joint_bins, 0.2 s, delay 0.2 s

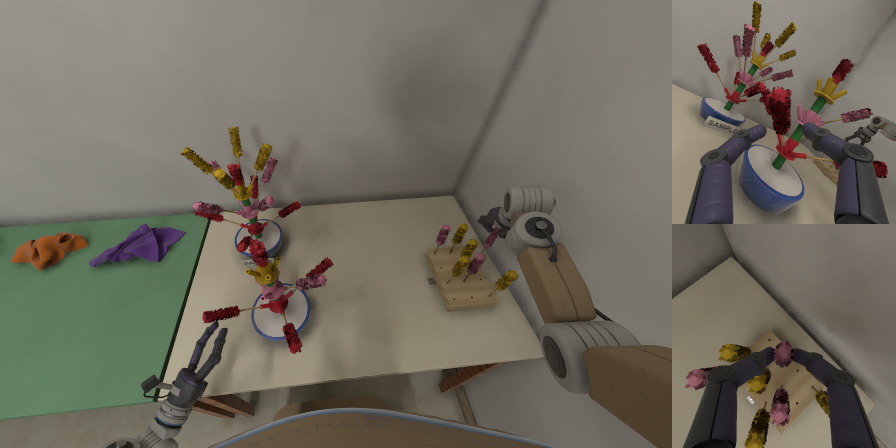R joints 23 19 1 82 11 -81 118, 500 -502 210, 36 -36 -86, -71 -71 0, 15, tips 0 -16 145, 0 15 146. L joints -8 17 -12 44 -32 74 114, 323 244 153, 85 -45 26, -51 -62 60, 41, tips 0 29 146, 0 -28 146. Torso joints 637. Base. Head -6 49. Camera 92 -8 764, 66 -7 -75, -10 -99 0

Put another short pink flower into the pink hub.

140 127 118 115 129 132 130 0 128 128 128 128 128 128 110 137 134 157 119 123 121 83 128 128 128 128 128 128 128 128 128 128 128 128
